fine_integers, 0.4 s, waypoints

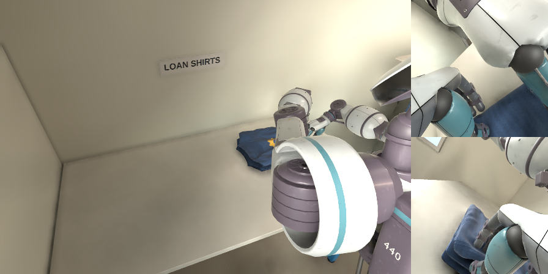R 729 -243 74, -7 37 -93, -22 90 38, 26, tips 21 35 153, 30 81 155, 6 81 154. L 866 -214 72, 14 41 -90, -30 89 36, 25, tips 21 -35 153, 30 -81 155, 6 -80 154. Base. Camera -274 449 959, 78 -10 -62, -13 -99 -1
72881,-24324,7399,3541,-30342,-6000,2577,2124,3509,15320,3014,8108,15456,595,8144,15447,86572,-21425,7166,-3936,28526,5864,2480,2129,-3537,15334,2965,-8081,15454,573,-8034,15435,0,0,0

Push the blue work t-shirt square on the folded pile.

72994,-24737,7791,3541,-30336,-5989,4275,2114,2472,15320,3016,9125,15452,593,9120,15445,86676,-21899,7594,-3924,28515,5866,4166,2122,-2545,15333,2967,-9079,15458,571,-9056,15438,2,-6,-2
